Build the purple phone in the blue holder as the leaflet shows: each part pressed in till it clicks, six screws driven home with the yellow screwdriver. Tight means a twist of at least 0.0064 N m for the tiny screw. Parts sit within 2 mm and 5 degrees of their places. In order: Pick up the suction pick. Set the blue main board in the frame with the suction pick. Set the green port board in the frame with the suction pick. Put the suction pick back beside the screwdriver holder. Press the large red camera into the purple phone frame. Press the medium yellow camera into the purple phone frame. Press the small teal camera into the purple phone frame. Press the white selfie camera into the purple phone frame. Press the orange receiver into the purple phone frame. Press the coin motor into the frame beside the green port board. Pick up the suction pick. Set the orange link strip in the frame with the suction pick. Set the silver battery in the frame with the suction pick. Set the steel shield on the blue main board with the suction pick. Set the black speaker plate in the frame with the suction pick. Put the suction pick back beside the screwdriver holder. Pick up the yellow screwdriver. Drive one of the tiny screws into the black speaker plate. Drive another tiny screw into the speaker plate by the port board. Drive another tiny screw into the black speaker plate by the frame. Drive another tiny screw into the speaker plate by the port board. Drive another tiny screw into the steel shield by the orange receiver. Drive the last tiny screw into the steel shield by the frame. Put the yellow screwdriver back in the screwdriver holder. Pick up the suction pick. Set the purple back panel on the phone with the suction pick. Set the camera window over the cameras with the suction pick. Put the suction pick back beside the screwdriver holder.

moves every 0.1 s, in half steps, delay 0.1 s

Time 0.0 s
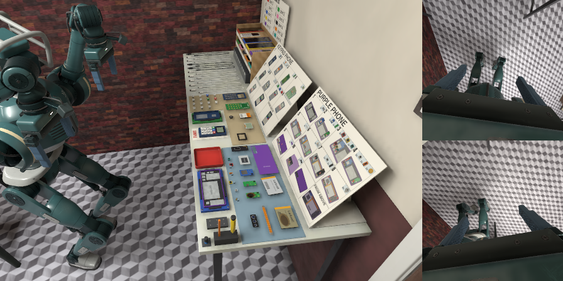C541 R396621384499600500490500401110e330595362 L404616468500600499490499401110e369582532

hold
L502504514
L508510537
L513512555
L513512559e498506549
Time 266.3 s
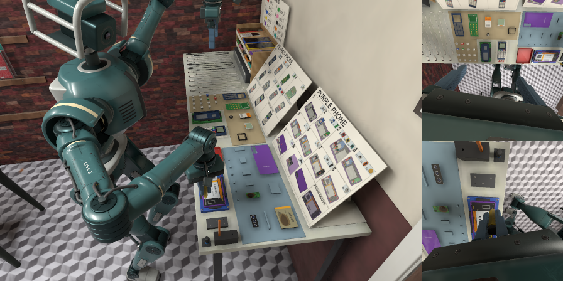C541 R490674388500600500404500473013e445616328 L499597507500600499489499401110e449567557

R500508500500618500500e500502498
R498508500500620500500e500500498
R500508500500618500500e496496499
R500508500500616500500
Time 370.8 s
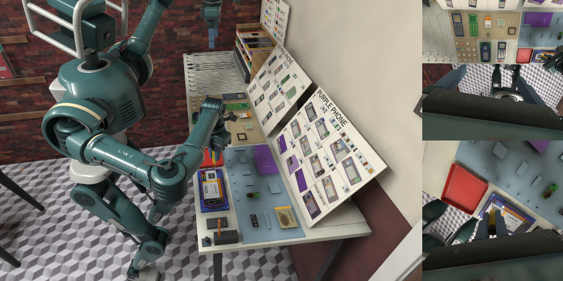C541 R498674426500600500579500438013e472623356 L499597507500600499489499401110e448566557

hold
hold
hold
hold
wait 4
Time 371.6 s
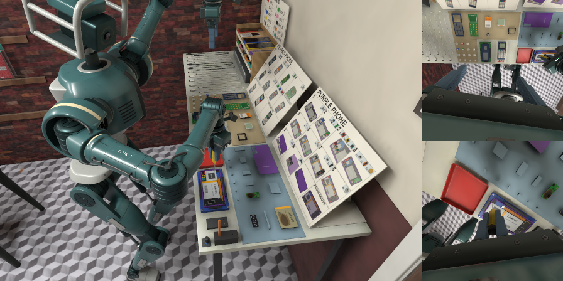C541 R498674426500600500579500438013e472623356 L499597507500600499489499401110e448566557

hold
hold
hold
hold
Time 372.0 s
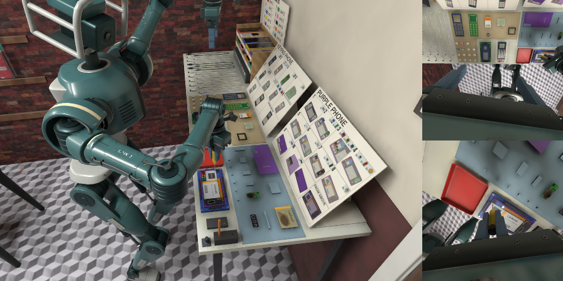C541 R498674426500600500579500438013e472623356 L499597507500600499489499401110e448566557

hold
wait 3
R500508500500548500500
R500508500500596500500
R500508500500616502500
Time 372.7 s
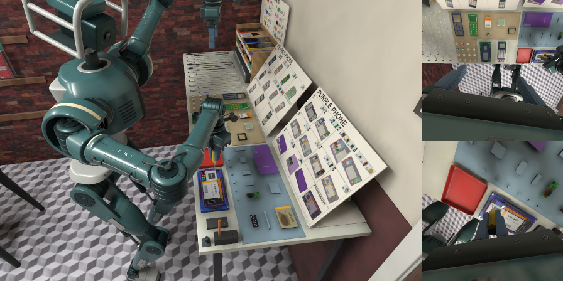C541 R498674426500600500563500423013e472624357 L499597507500600499489499401110e448566557

R500508498500618502500
R500508498500618500500
R500508500500620500500
R500508500500620500500e500504500
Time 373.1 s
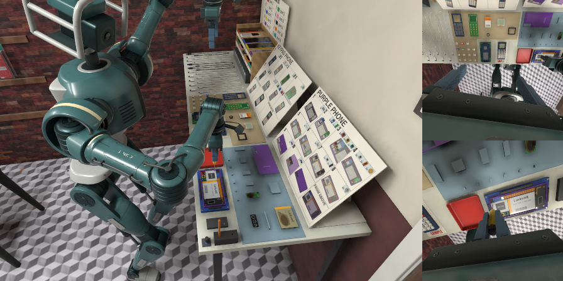C541 R498674426500600500495500400013e472625357 L499597507500600499489499401110e448566557

R500508498500618500500e497504496
R500508498500618500500e497506496
R500508498500620500500
R500508498500620500500
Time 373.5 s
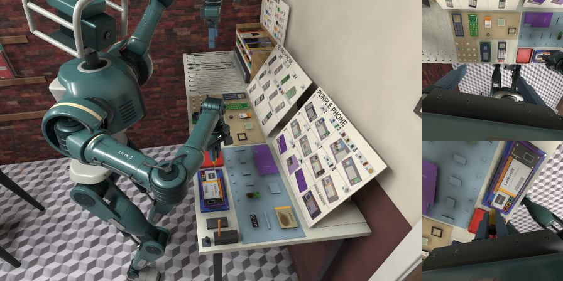C541 R498674426499600500415500447013e472625357 L499597507500600499489499401110e448567557

R500508498500620500500
R500508500500618500500
R500508500498620500500
R500508500498618500500
